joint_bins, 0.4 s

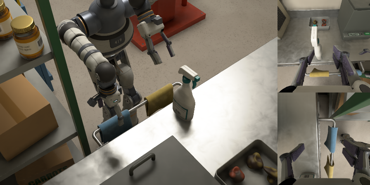R joints 144 17 16 47 -23 -88 -90, 510 -310 1016, 0 0 -100, -100 0 0, 110. L joints 147 -7 80 54 -84 -80 -121, 521 -64 1187, 72 -2 -69, -3 -100 0, 57. Torso joints 428. Camera 1198 -656 2027, -53 37 -76, 60 80 -3

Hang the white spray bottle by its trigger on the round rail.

128 128 128 129 128 128 128 233 118 130 122 99 130 137 96 159 128
